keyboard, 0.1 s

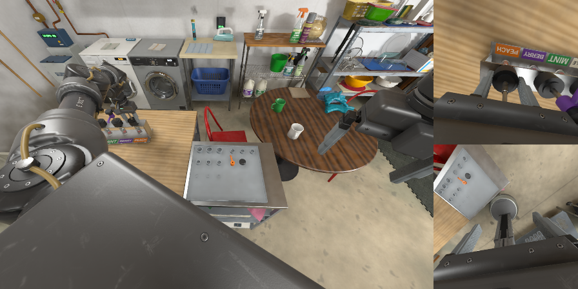R 266 234 138, 0 100 0, 87 0 -50, 110. L -495 593 624, 0 100 0, -100 0 -2, 50. Base. Head 30 53. Camera 1592, 0 80 60, 100 0 0

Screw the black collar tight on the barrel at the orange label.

L> e12 x5
